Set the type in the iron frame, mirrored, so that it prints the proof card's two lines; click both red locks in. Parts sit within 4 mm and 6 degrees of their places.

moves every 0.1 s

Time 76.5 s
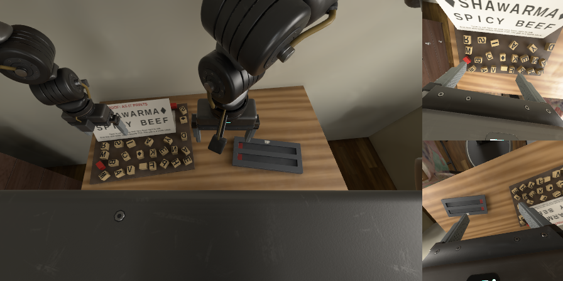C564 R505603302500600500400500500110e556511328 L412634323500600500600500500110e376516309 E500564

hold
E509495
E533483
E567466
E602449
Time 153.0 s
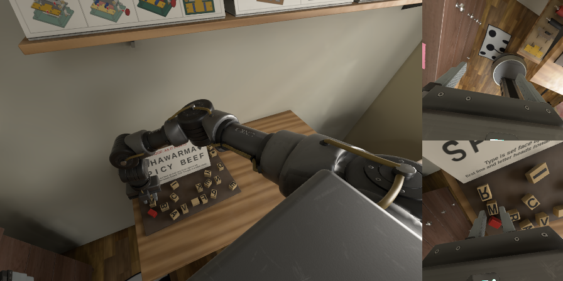C547 R437676332500600500595500530030e491582343 L378639254500600500582500558110e356521221 E465547

hold
hold
R500507500500499500500
R500514499500498500500
R500516499
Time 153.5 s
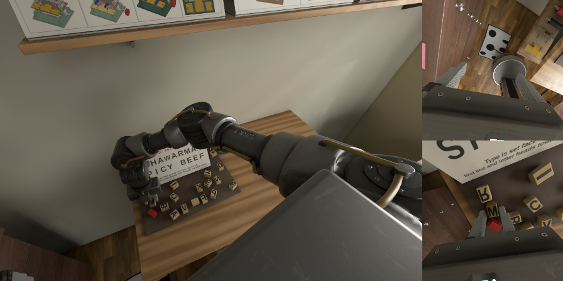C547 R437679331500600500595500532030e490583342 L377639254500600500582500558110e356521221 E465547

R500512500
R501507500
R501503500500500500483
R500501500
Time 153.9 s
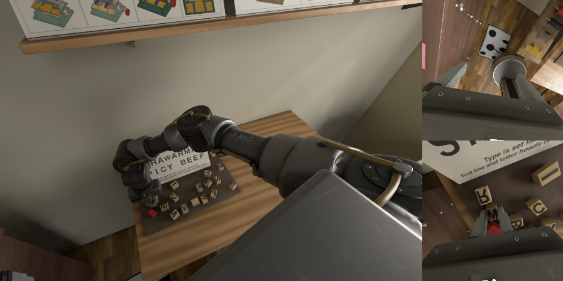C547 R437682332500600500595500532022e490585341 L377639254500600500582500558110e356521221 E465547

R500501500
R500501500
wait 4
R500494500
R500487500
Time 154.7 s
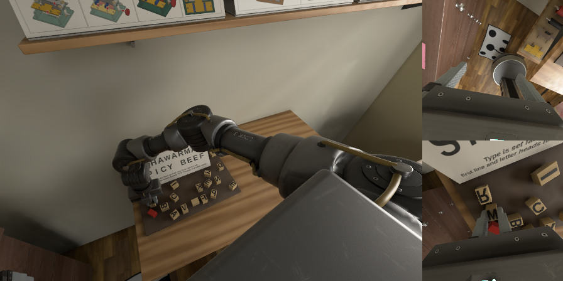C547 R437681331500600500595500532021e490585341 L378639254500600500582500558110e356521221 E465547

R501480502
R505480504
R509486510
R513496513
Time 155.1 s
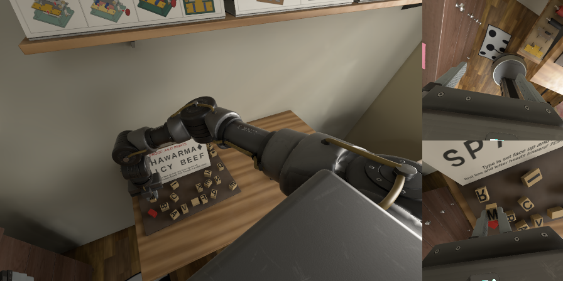C547 R440674334500600500595500532021e493581345 L378639254500600500582500558110e356521222 E465547

R511509512
R507518507
R503519502
R500514500
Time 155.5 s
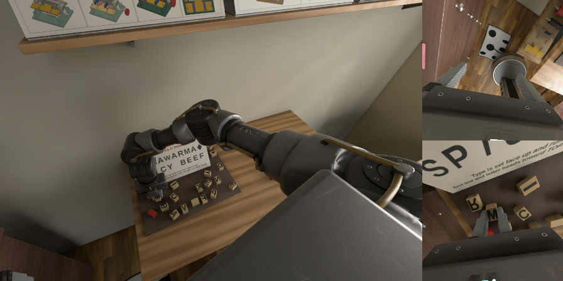C548 R442680337500600500595500532021e495584346 L377639254500600500582500558110e356521221 E465547

R499509500
R500505500
R500502500
hold
hold
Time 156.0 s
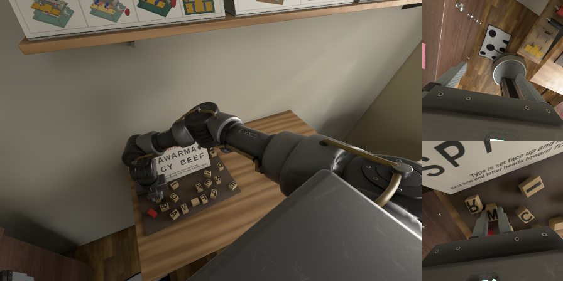C547 R442682337500600500595500532021e495585345 L377639254500600500582500558110e356521221 E465547

R500500500500500500510
R500499500500500500509
hold
R500498500
R501494500
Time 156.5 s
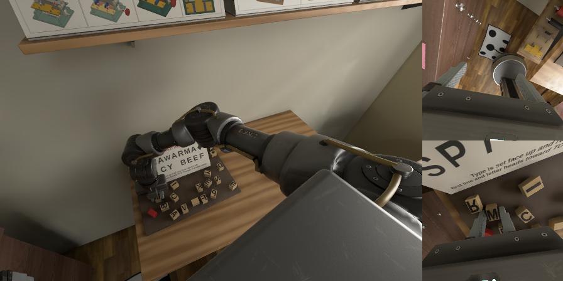C547 R442682337500600500595500532030e495585345 L378639254500600500582500558110e356521221 E465547

R500489500500501500500
R499482501500506500500
R497478501500513500508
R495480502500524500500
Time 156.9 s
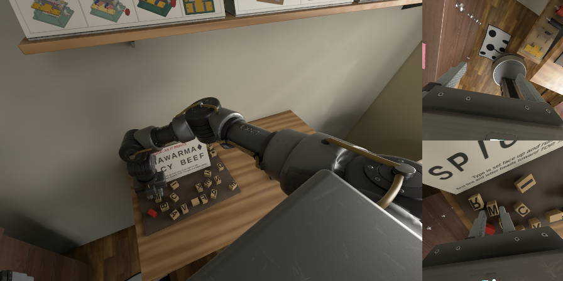C547 R441675337500600500597500523030e496582347 L378639254500600500582500558110e356521221 E465547

R493486503500534500500e495491500
R491492504500542500500e492493497
R488495504500547500500e490494494
R489499504499550500500e490499493
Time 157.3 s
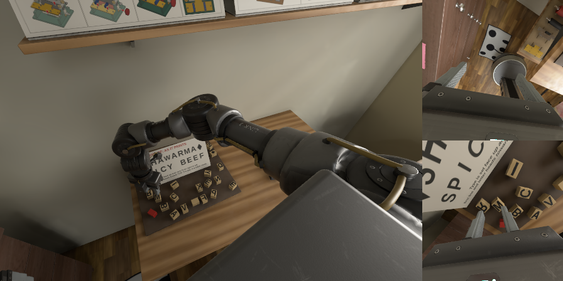C547 R438671338500600500595500468038e493579346 L378639254500600500582500558110e356521221 E465547

R489500504500549500500
R491502504500544500500
R492503504500538500500
R494506503500530500500
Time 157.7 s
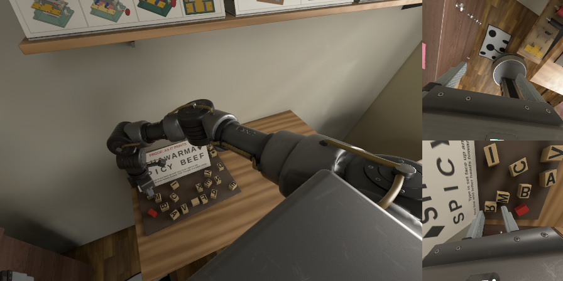C547 R434672340500600500563500422038e490582342 L378639254500600500582500558110e356521221 E465547

R495507502500523500500
R497508501500513500500
R499509500
R500506500
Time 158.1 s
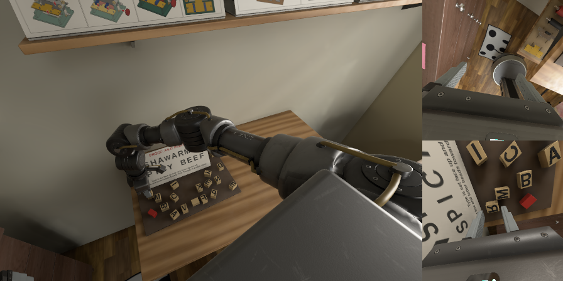C547 R432675341500600500539500408038e488585340 L378639254500600500582500558110e356521221 E465547

hold
R500500500500500500500
hold
hold
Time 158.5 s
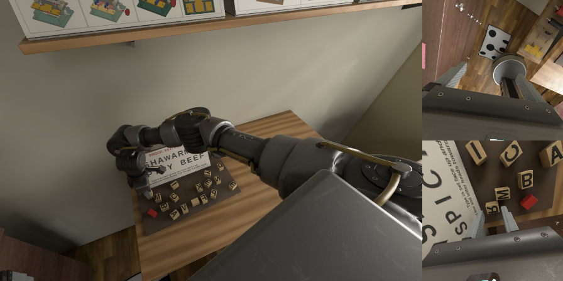C547 R432676341500600500539500408038e488585339 L378639254500600500582500558110e356521221 E465547

hold
R500507500
R501514500500501500500
R501516500
R500512500
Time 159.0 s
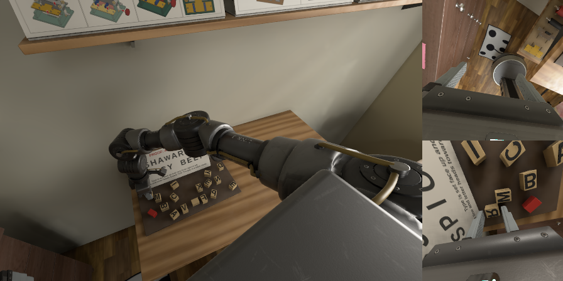C547 R433680341500600500538500408038e488587338 L378639254500600500582500558110e356521221 E465547

R499506500
R500503499500500500483
R500502500
hold
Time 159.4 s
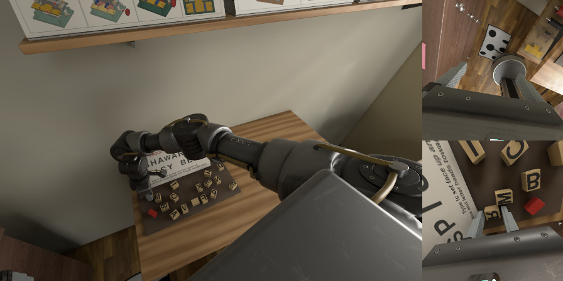C547 R432682341500600500538500408033e487588337 L378639254500600500582500558110e356521221 E465547

hold
hold
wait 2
R501494500
R501486500
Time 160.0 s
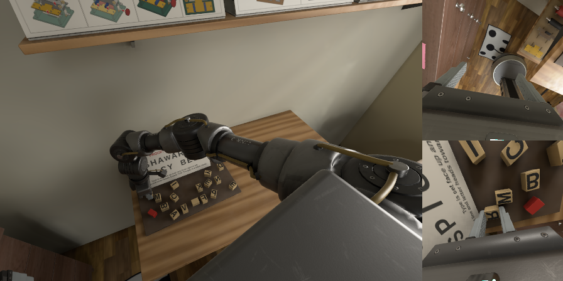C547 R433681341500600500538500408029e487588337 L378639254500600500582500558110e356521221 E465547

R503477501500498501500
R509472503500495501500e512479521
R526474508501487500500e525474531
R543481512501478500500e537473537
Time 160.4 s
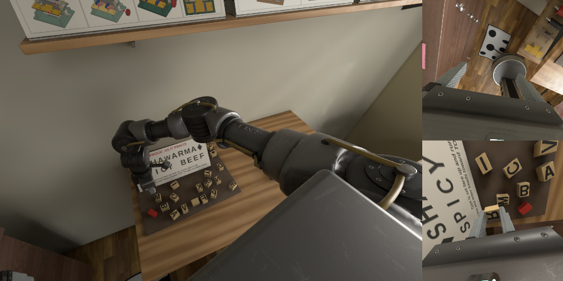C547 R439671343499600501550501413029e493581345 L378639254500600500582500558110e356521222 E465547

R557490516501471500500e551479539
R563496518500468501500e558484536
R566500519500466501500
R566501519500466501500
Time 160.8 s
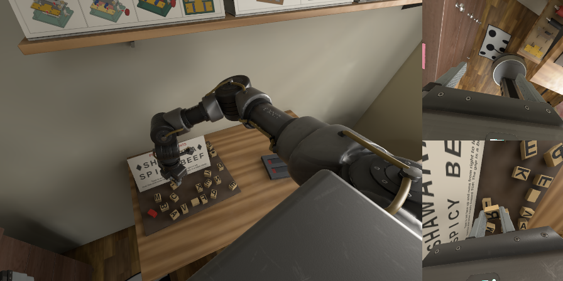C548 R464669350497600502583503444029e515574360 L377639254500600500582500558110e356521221 E465547

R565500519501466501500
R566500519501466501500
R566500519500466501500
R565500519500466502500
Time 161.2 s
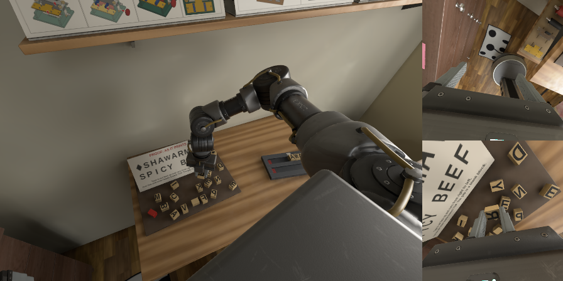C547 R491669358495600500599505488029e543570367 L378639254500600500582500558110e356521221 E465547

R565500519500466502500
R565500519500466502500
R565500519500466501500
R565500518500465501500
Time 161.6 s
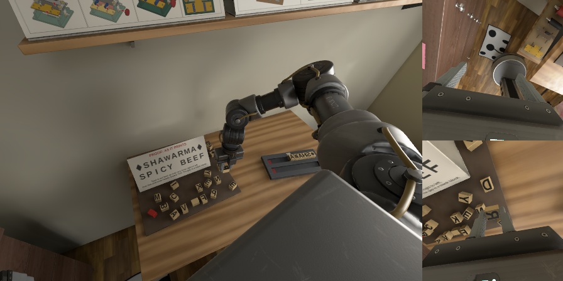C547 R517669365493600497593507535029e569566365 L377639254500600500582500558110e356521221 E465547

R565500519499465501500
R565500519499466501500
R565500519499466501500
R565500519499465501500e536489483
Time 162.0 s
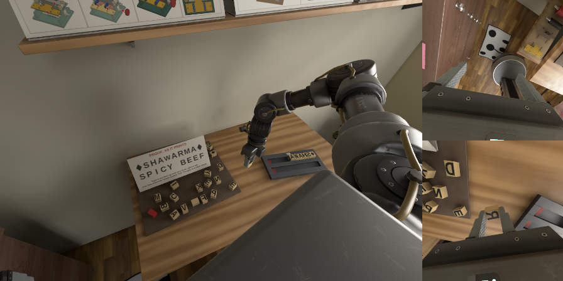C547 R544669373494600492566510575029e590562358 L377639254500600500582500558110e356521221 E465547

R564500519499466501500e529492485
R564500519499466501500e525498486
R565500518499466500500
R563500518499466500500
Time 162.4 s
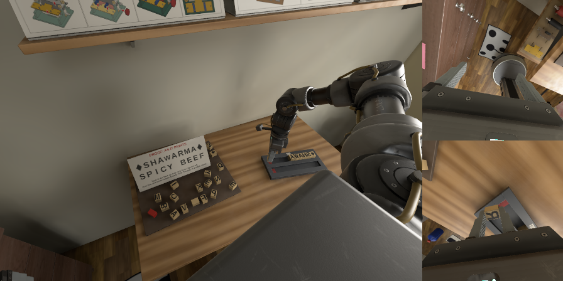C547 R570669381497599488524512596029e601560352 L377639254500600500582500558110e356521221 E465547

R559501517499468500500
R552502516499472500500
R541505512499478499500
R529508508499484499500
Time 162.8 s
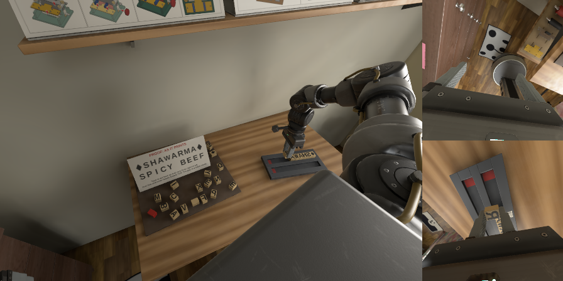C547 R590671386502599486489514598029e602560351 L377639254500600500582500558110e356521221 E465547

R515509505500491499500
R505509502
R500506500
hold
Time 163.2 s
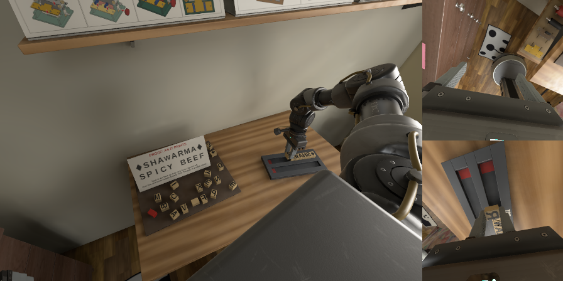C547 R592674387503599486484514598029e601562352 L377639254500600500582500558110e356521221 E465547

hold
hold
R500500500
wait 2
R500507500
R500514500
R500514503
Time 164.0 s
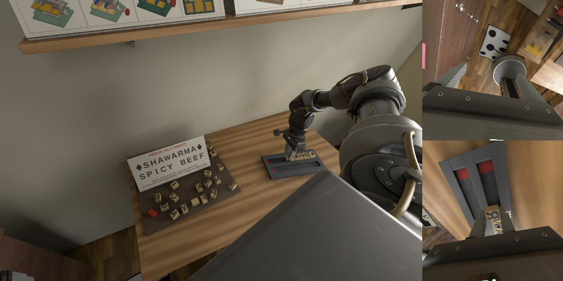C547 R592677387503599486484514598029e599564353 L377639254500600500582500558110e356521222 E465547

R500510505501500501500
R501507503507500502500
R503506499512500502500
R504504499512500502500
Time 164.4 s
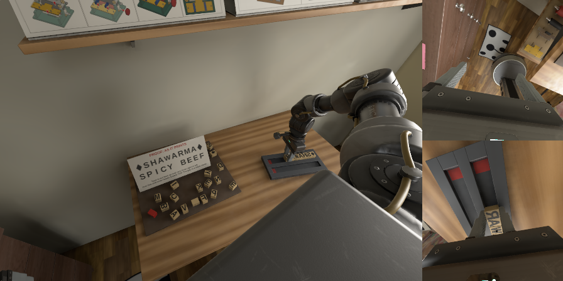C547 R593680388501600494483506598029e603565350 L378639254500600500582500558110e356521221 E465547

R503503499
R502502500502500501500
hold
hold
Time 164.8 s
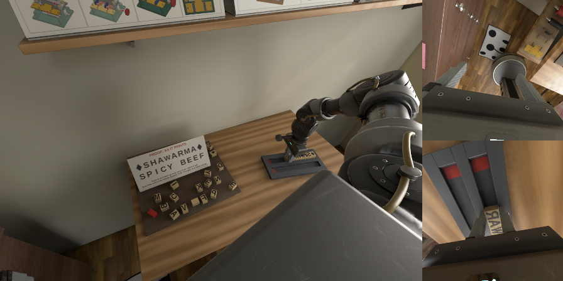C547 R594681388500600500483500599029e606565348 L377639254500600500582500558110e356521221 E465547

hold
hold
hold
hold
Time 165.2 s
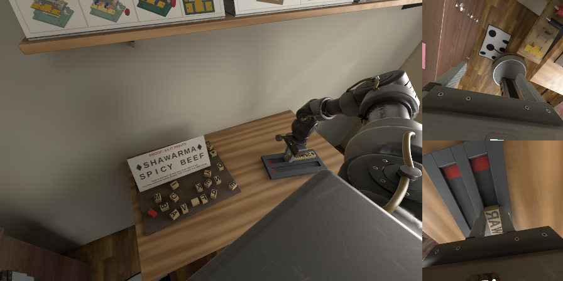C547 R594681388500600500483500599029e606565348 L377639254500600500582500558110e356521221 E465547

R501500500500500499510
R500499500500500500509
R500499500500500500500
R500498500
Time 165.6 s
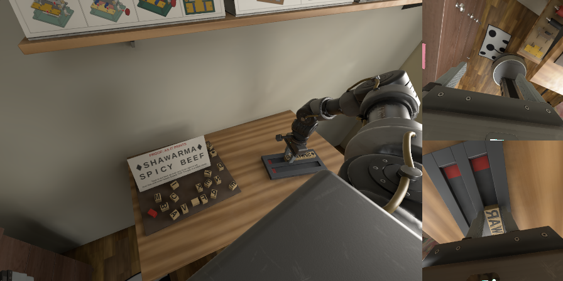C547 R594681388500600500483500599038e606564348 L378639254500600500582500558110e356521221 E465547

R500494500
R498488499
R491481497
R481478494
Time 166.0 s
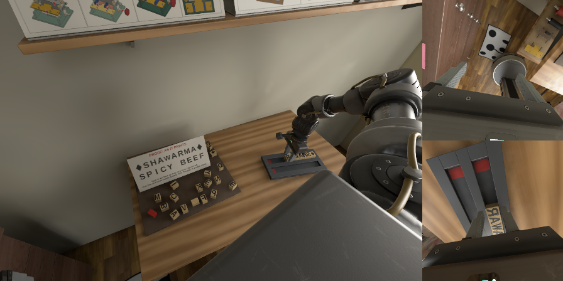C548 R593676387500600500483500599038e608562347 L377639254500600500582500558110e356521221 E465547

R465482488500499500500
R450489483500498500500
R439495480
R435499479500498500500
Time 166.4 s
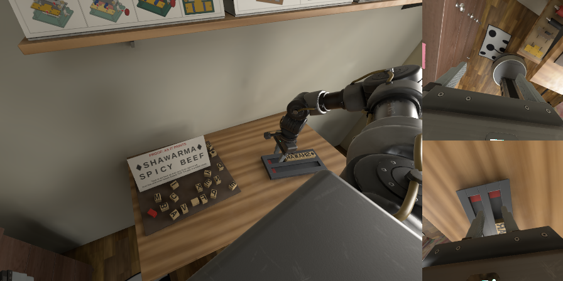C547 R574671382500600500482500598038e606561348 L377639254500600500582500558110e356521222 E465547

R434500478e468502522
R435500477499498500500
R435500478499498500500
R435500477500498500500
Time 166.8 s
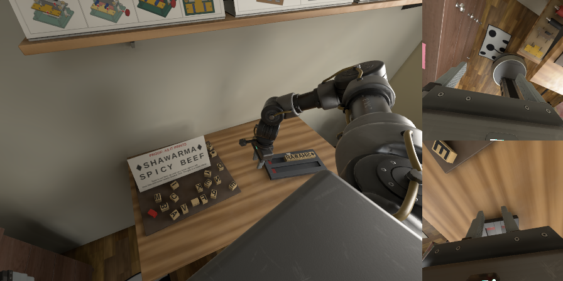C547 R548671372500600500479500598038e592562357 L377639254500600500582500558110e356521222 E465547

R434500478500498500500
R435500478e446507519
R435500478499498500500e440505517
R434499478500498500500
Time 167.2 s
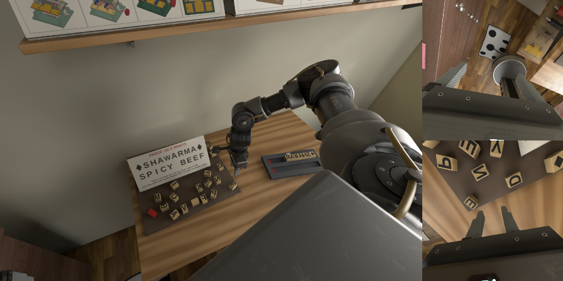C547 R521671364500600500477500597038e570565365 L377639254500600500582500558110e356521221 E465547

R435499478500498500500
R435500477500498501500
R435500477500498501500
R436500478500498500500
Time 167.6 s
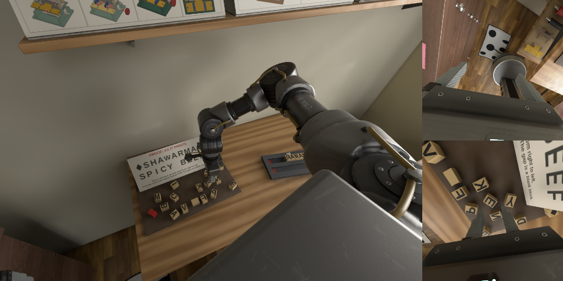C547 R498671356500600500474500597038e544568367 L378639254500600500582500558110e356521221 E465547

R435500478500498500500
R435500478500498500500e434504485
R435500478500498500500e436502481
R435499478500498500500
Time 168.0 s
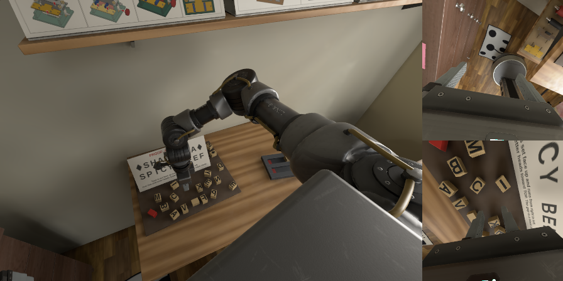C547 R468671346500600500471500596038e517571361 L378639254500600500582500558110e356521221 E465547

R441500479500498500500
R447501482
R458505486500499501500
R471508490
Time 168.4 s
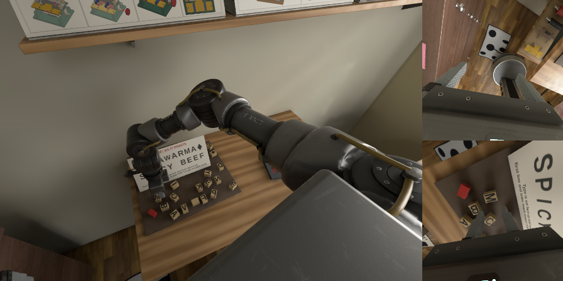C547 R448672339501600499470501595038e497573351 L378639254500600500582500558110e356521222 E465547

R485510495501499501500
R494510498
hold
R500502501
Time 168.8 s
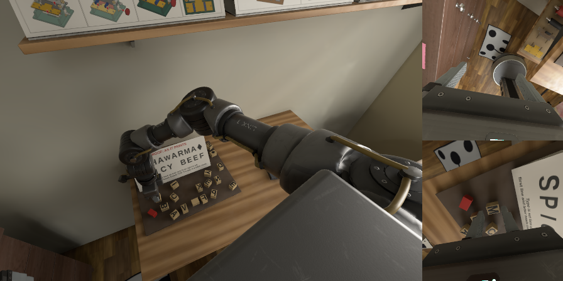C547 R442676337500600500469500595038e493575347 L378639254500600500582500558110e356521221 E465547

hold
hold
hold
R501507500
R502514501
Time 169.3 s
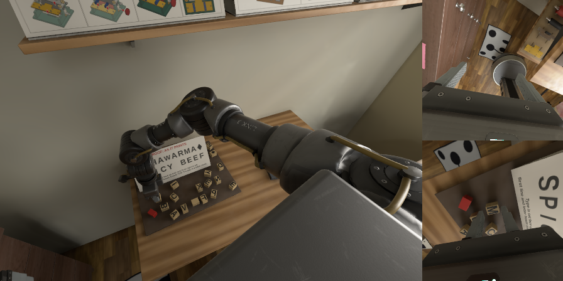C547 R442677337500600500469500595038e493576347 L378639254500600500582500558110e356521221 E465547

R502516501
R501512501
R500507500
R500503500500500500483
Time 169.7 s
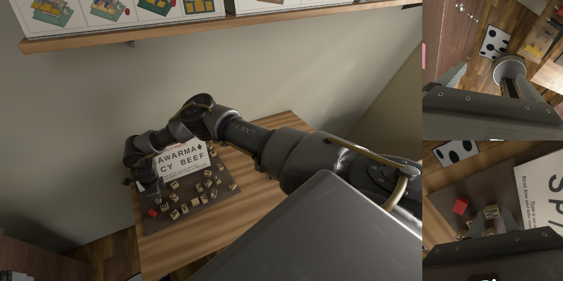C547 R442682337500600500469500595038e493579346 L378639254500600500582500558110e356521221 E465547

R500501499
R500501499
hold
R500501500
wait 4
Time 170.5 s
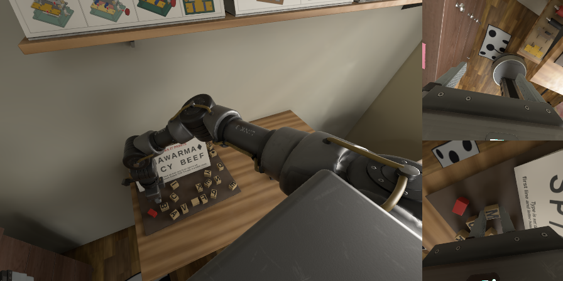C547 R442682337500600500469500595029e493580345 L377639254500600500582500558110e356521221 E465547

R500495500
R501487500
R503477502
R509471505
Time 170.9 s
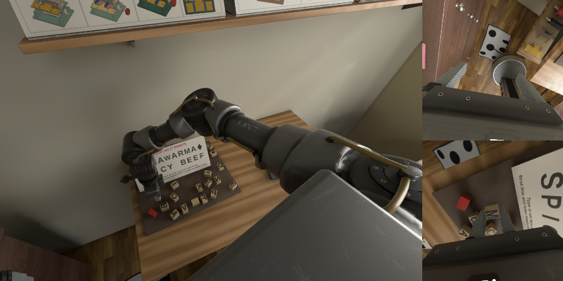C547 R443676337500600500469500595029e494576347 L378639254500600500582500558110e356521221 E465547

R525474512499501500500
R541481519498501499500
R554491524498502499500
R560496528498502499500
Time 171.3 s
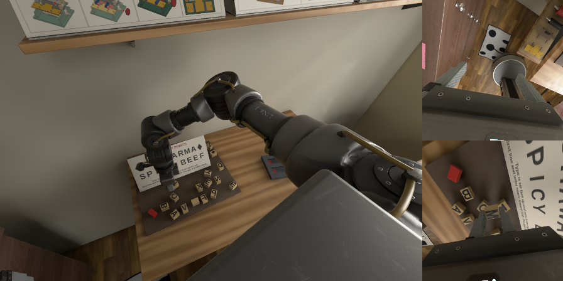C547 R460669345500600499471501596029e508570357 L378639254500600500582500558110e356521221 E465547

R563500528498502499500
R562500528498502499500
R562500528498502499500
R562500529498502499500e559490511
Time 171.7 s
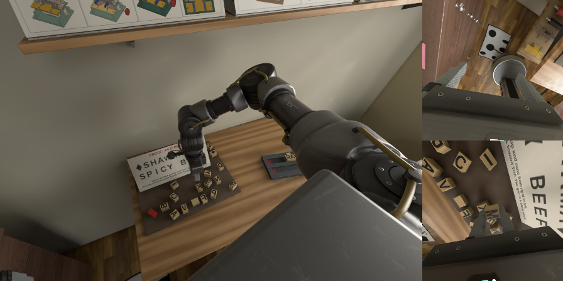C547 R485669357501600496473504596029e533568366 L378639254500600500582500558110e356521221 E465547

R561500528
R562500528498502500500
R563500526498502499500
R563500524498502499500
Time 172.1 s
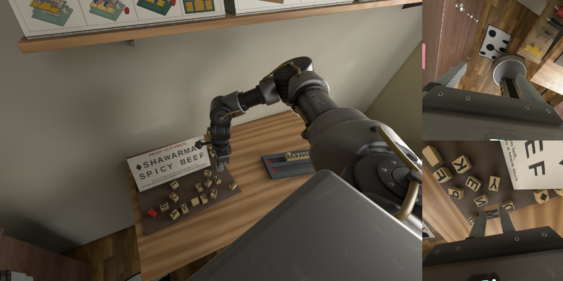C548 R511669368502600493476507597029e556564367 L377638254500600500582500558110e356520221 E465547

R564500521498502499500
R565500518
R566500516499502499500e549492487
R566500515498502499500e545492485
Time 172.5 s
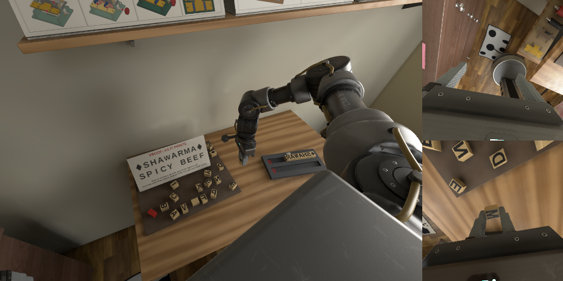C548 R534669374502600491478509597029e578562363 L377639254500600500582500558110e356521221 E465547

R566500515498502500500e542492484
R566500514498502500500
R566500514499502499500
R566500514499502499500
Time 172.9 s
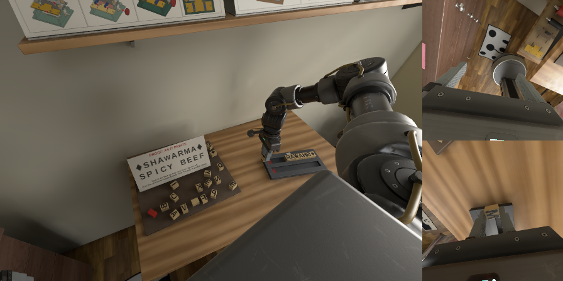C547 R564669381502599488481512597029e594560356 L377639254500600500582500558110e356521221 E465547

R560501513499502499500
R553502511
R541505509499501499500
R529508507
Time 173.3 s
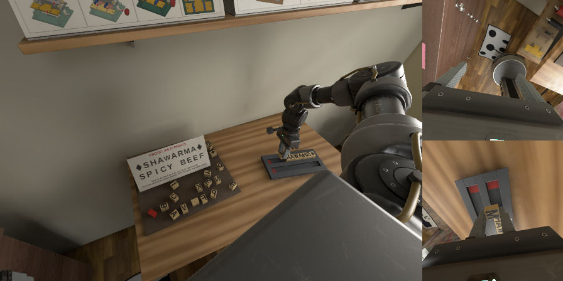C547 R584671386502599486483514598029e601561352 L377639254500600500582500558110e356521221 E465547

R515509504
R506509501
R500506500
hold
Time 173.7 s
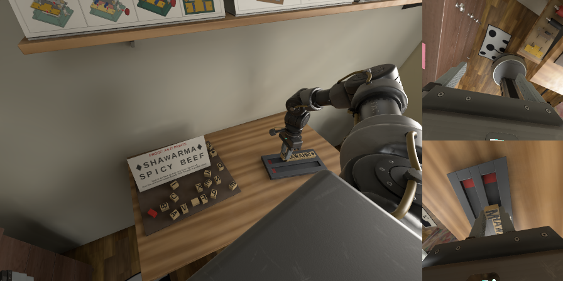C547 R587674386503599487483514598029e600563352 L377639254500600500582500558110e356521221 E465547

R500500500
hold
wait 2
R501508500500501501500
R502515500
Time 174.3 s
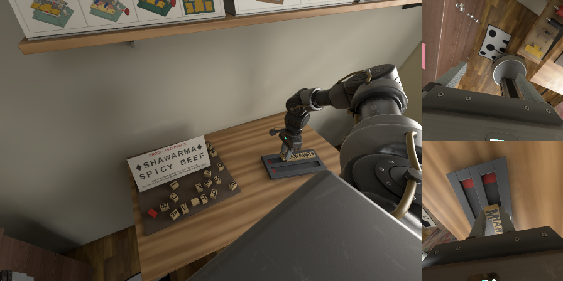C547 R587675386502599487483514598029e600563353 L377639254500600500582500558110e356521221 E465547

R501515503500501500500
R500510506501501500500
R501507504506500501500
R503506499512500502500
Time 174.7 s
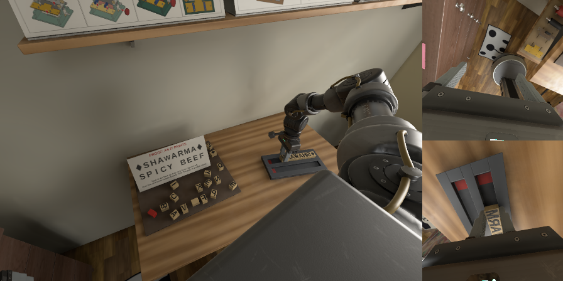C548 R588680387502599488484512598029e599566353 L378639254500600500582500558110e356521221 E465547

R503504499512500502500
R504503499506500501500
R502502500502500500500
hold
